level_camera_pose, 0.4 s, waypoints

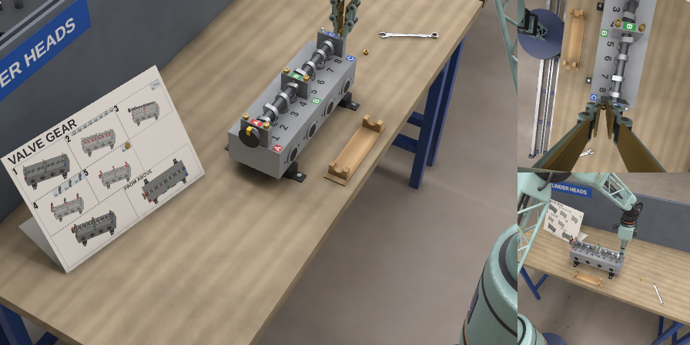R 214 1223 1617, 0 100 0, -87 0 49, 11. Camera 1438, 0 74 67, 100 0 0
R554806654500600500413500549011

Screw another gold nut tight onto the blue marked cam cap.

R553807654500600500413500549000
